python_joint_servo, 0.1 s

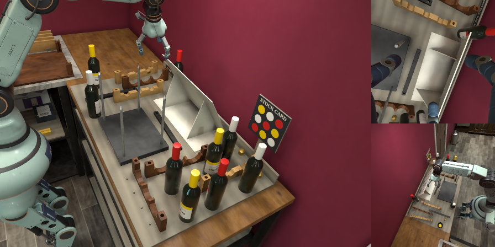R joints 4 22 70 14 73 3, 588 20 366, 19 22 -96, 97 -19 15, 104, tips 0 -60 147, 52 30 147, -52 30 147. Torso joints 311. Base. Camera 120 -922 868, 44 62 -65, 86 -50 11
arm.servo_j([0.065, 0.388, 1.226, 0.247, 1.266, 0.055])
arm.gripper.move(0.104)
arm.move_thumb(0.000, -0.060, 0.147)
arm.move_index(0.052, 0.030, 0.147)
arm.move_middle(-0.052, 0.030, 0.147)
torso.move(0.311)
base.move(0.000, 0.000, 0.000)

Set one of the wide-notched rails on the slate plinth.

arm.servo_j([0.079, 0.460, 1.124, 0.277, 1.241, 0.273])
